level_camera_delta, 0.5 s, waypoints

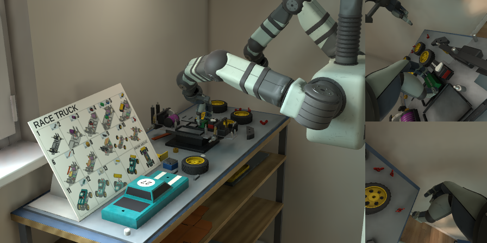R 308 623 2027, 2 100 0, 67 -1 75, 31, tips 13 9 104, 12 69 105, 5 36 62, -9 34 55. L 65 679 1843, -4 100 1, -56 -1 -83, 31, tips 13 -17 104, 20 -60 105, 5 -60 105, -9 -36 47. Base. Camera 772, 0 35 94, 100 1 0

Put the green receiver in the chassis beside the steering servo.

R500500501500501501501t500500500i501501500m500500500r500500500 L501500500500500500486t502478494i499512497m500511496r500501500 B500500500
